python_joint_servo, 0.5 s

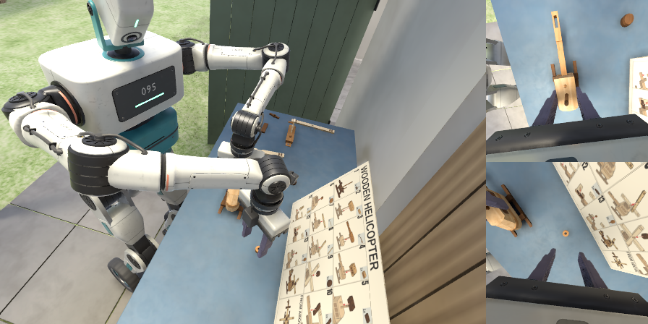R joints 104 9 -111 59 -69 81 -23, 571 -65 108, 0 0 -100, 94 -35 0, 57. L joints 101 27 -105 107 97 -78 7, 412 81 70, 0 0 -100, 94 33 0, 43. Torso joints 335. Base. Camera 691 -408 733, -35 63 -69, 82 57 11
right.servo_j([1.808, 0.149, -1.933, 1.037, -1.203, 1.418, -0.397])
right.gripper.move(0.057)
left.servo_j([1.768, 0.466, -1.833, 1.861, 1.695, -1.361, 0.128])
left.gripper.move(0.043)
torso.move(0.335)
base.move(0.000, 0.000, 0.000)

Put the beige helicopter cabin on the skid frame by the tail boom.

left.servo_j([1.766, 0.468, -1.835, 1.864, 1.689, -1.357, 0.130])
left.gripper.move(0.058)
